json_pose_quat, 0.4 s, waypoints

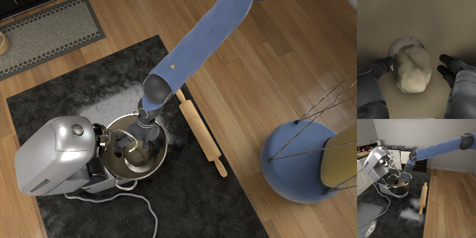R 859 467 83, 17 39 -91, 89 34 31, 112, tips 0 -68 177, 15 66 178, -15 67 178. Camera 583 663 1186, 14 -31 -94, -94 -33 -4
{"arm": {"position": [0.859, 0.467, 0.083], "rotation": [0.035, -0.535, -0.817, -0.214], "gripper": 0.112, "thumb": [0.000, -0.068, 0.177], "index": [0.015, 0.066, 0.178], "middle": [-0.015, 0.067, 0.178]}}

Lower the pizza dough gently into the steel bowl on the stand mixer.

{"arm": {"position": [0.862, 0.462, 0.078], "rotation": [0.003, -0.556, -0.809, -0.191], "index": [0.015, 0.067, 0.179], "middle": [-0.015, 0.067, 0.179]}}
